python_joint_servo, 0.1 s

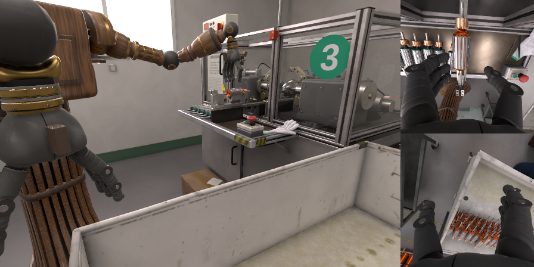R joints 53 0 61 0 -114 -90, 699 -237 1007, 0 0 -100, 0 100 0, 126, tips 0 -75 145, 23 74 147, 0 74 147, -23 74 147. L joints 35 67 69 53 -110 130, 474 727 1126, 6 9 -99, 88 -47 1, 66, tips 0 43 145, 23 -41 146, 0 -41 146, -23 -41 146. Torso joints 809. Camera 1012 -331 1198, -56 77 -30, 81 58 -3
right.servo_j([0.920, 0.001, 1.071, 0.001, -1.991, -1.571])
right.gripper.move(0.126)
right.move_thumb(0.000, -0.075, 0.145)
right.move_index(0.023, 0.074, 0.147)
right.move_middle(0.000, 0.074, 0.147)
right.move_ring(-0.023, 0.074, 0.147)
left.servo_j([0.612, 1.178, 1.212, 0.923, -1.926, 2.262])
left.gripper.move(0.066)
left.move_thumb(0.000, 0.043, 0.145)
left.move_index(0.023, -0.041, 0.146)
left.move_middle(0.000, -0.041, 0.146)
left.move_ring(-0.023, -0.041, 0.146)
torso.move(0.809)

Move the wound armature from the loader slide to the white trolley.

left.servo_j([0.639, 1.176, 1.145, 0.889, -1.929, 2.216])
